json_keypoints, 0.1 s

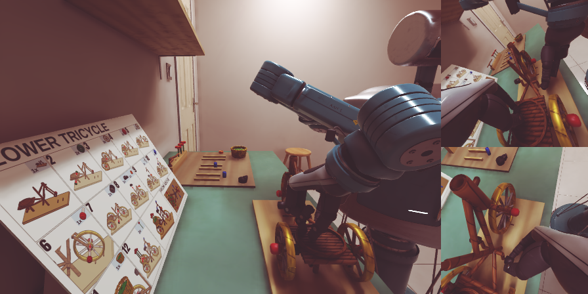R 495 -107 848, 84 -1 -54, -49 -42 -76, 4, tips 16 33 125, 16 60 125, 6 45 62. L 597 -97 891, 0 -1 -100, 29 96 -1, 0, tips 15 -37 124, 16 -57 125, 6 -44 74. Base. Camera 923 10 1121, -69 -67 -25, -69 72 -1
{"right": {"points": [393.9, -106.7, 912.3, 501.0, -102.4, 857.1, 489.5, -112.4, 839.0], "thumb": [15.5, 33.5, 124.5], "index": [16.0, 59.7, 125.5], "middle": [6.3, 44.7, 62.5]}, "left": {"points": [596.5, -96.0, 1011.0, 599.7, -87.9, 890.9, 593.9, -107.0, 891.2], "thumb": [15.3, -37.4, 124.2], "index": [16.0, -56.5, 125.4], "middle": [6.2, -43.5, 74.3]}, "base": [0.0, 0.0, 0.000]}

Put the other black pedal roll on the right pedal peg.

{"right": {"points": [395.8, -107.2, 911.3, 501.9, -103.7, 854.6, 492.2, -112.1, 839.3], "thumb": [16.0, 35.5, 124.0], "index": [16.5, 58.2, 125.0], "middle": [6.3, 44.7, 62.4]}, "left": {"points": [598.7, -96.2, 994.3, 602.3, -84.3, 874.3, 595.0, -108.1, 874.3], "thumb": [14.3, -33.5, 125.2], "index": [14.9, -62.2, 127.3], "middle": [6.2, -43.6, 73.6]}}
